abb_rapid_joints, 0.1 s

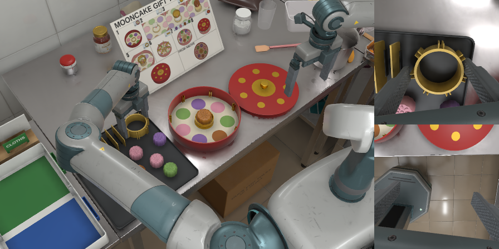R joints 108 59 -88 130 -71 97 -107, 440 -282 248, 0 0 -100, 0 -100 0, 128. L joints 92 28 -107 76 -85 75 -111, 714 193 31, 0 0 -100, 38 -93 0, 94. Torso joints 710. Camera -117 444 1159, 53 -29 -80, -49 -87 0
T_ROB_R: MoveAbsJ [108.5,58.9,-87.9,130.1,-71.2,97.3,-107.4], vmax, fine, tool0;
T_ROB_R: g_MoveTo 128.0;
T_ROB_L: MoveAbsJ [91.6,27.8,-106.6,76.0,-84.7,74.5,-110.6], vmax, fine, tool0;
T_ROB_L: g_MoveTo 93.5;
Set_torso [709.7];

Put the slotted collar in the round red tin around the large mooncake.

T_ROB_L: MoveAbsJ [91.6,27.9,-106.6,76.1,-84.7,74.5,-110.6], vmax, fine, tool0;
T_ROB_L: g_MoveTo 81.6;
